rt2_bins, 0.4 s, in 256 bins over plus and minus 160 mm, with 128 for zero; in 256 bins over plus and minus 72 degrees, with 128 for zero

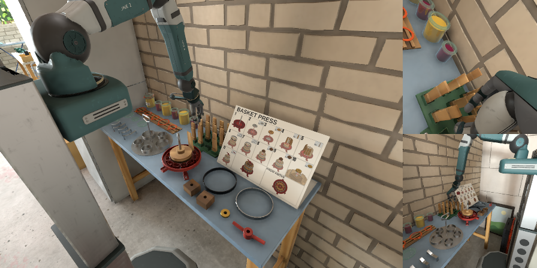R 565 66 998, -16 -12 -98, 95 24 -19, 10, tips 15 29 124, 15 65 125, 6 43 74. Base. Camera -139 -568 1535, 63 55 -55, 62 -78 -7

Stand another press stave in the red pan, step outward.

0 137 129 108 151 117 93 244 128 131 128 128 125 128 128 128 128 128 128 128
